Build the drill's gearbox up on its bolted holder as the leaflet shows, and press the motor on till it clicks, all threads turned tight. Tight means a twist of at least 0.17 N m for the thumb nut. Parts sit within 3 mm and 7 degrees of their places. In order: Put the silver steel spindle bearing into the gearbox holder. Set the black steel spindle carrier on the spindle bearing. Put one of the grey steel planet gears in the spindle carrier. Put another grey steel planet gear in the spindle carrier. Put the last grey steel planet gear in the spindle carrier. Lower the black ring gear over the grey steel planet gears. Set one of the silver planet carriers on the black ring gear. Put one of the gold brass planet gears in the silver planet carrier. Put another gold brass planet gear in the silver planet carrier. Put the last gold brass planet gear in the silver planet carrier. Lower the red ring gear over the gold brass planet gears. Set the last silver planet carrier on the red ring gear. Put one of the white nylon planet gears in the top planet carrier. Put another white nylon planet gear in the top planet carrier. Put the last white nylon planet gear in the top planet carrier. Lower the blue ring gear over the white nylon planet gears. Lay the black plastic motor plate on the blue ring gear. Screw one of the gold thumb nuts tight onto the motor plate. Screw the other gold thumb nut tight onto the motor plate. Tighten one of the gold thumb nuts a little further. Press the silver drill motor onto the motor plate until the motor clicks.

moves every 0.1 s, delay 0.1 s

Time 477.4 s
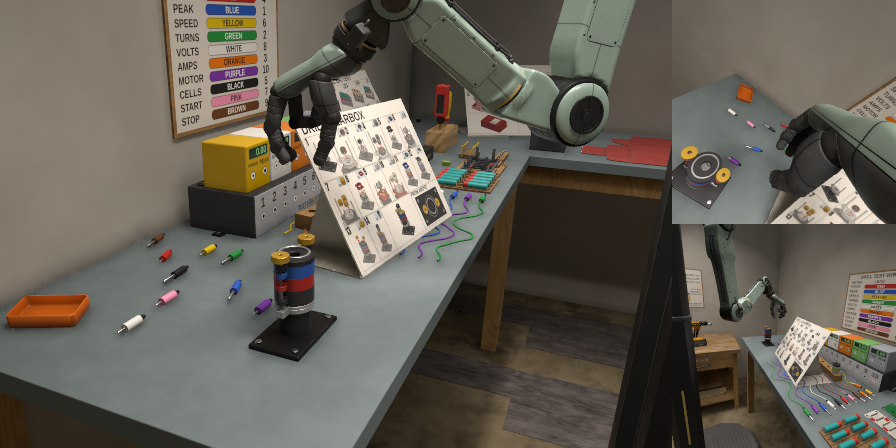C520 R489548465500600500406500535034t519530649i531583650m508583649r487548580e591533477

R499485518500484501500
R499485518500484501500
R498485518500483500500
R498485518500483499500
R498486518500483499500
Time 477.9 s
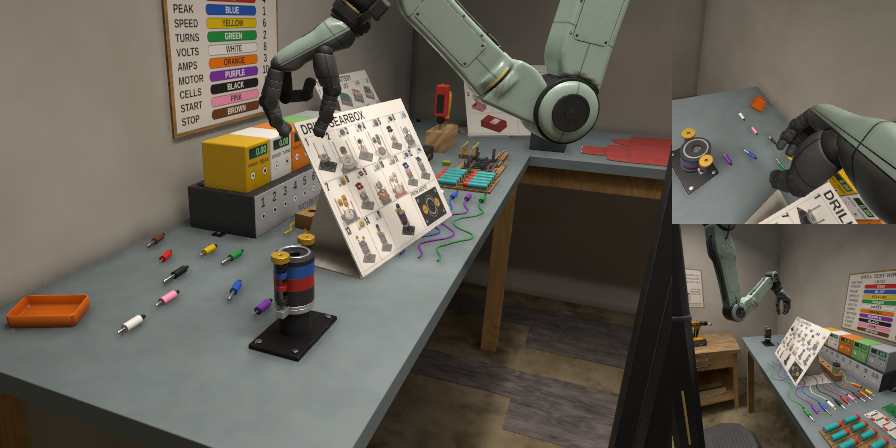C520 R488539474499600500400499503034t519530649i531583650m508583649r487548580e588533480

R498487517500484500500
R498488515500486500500
R499490512500489500500
R499492509500492500500
R500496505500495499500
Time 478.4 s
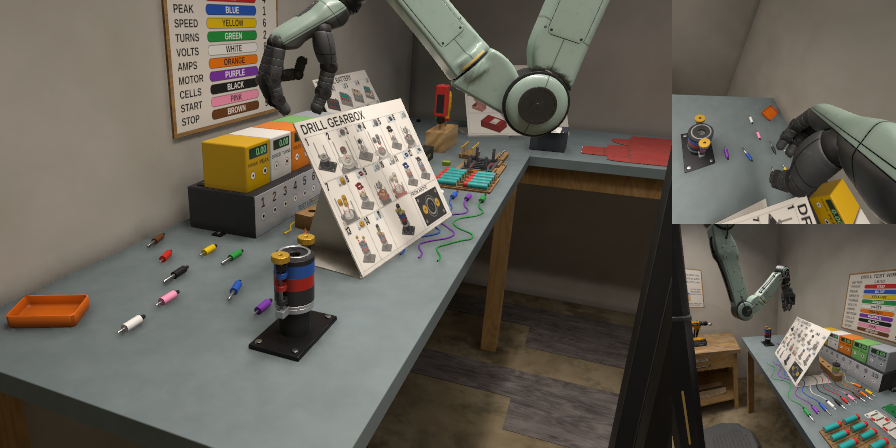C520 R487532483499600500403499474034t519530649i531583650m508583649r487548580e580531485

hold
R500500500500500500500
hold
hold
B500500496
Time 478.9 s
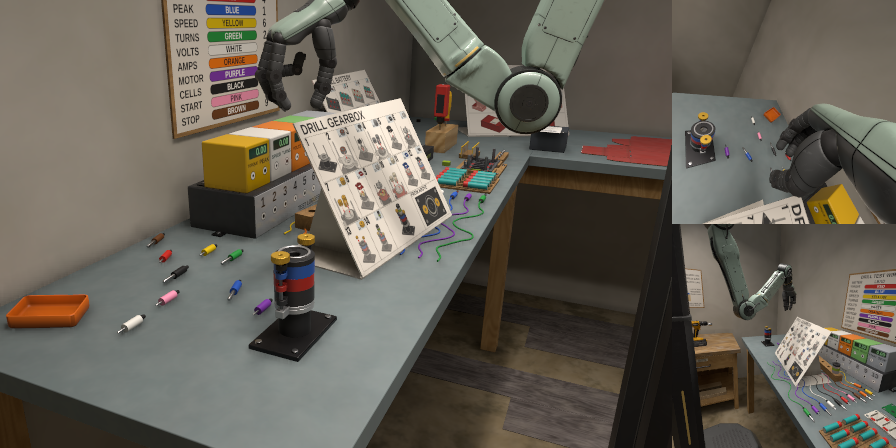C520 R487531485500600500405500470034t519530649i531583650m508583649r487548580e578531486

B500500487
B500500475
R500500502 B500500463
B500500454
B500500447
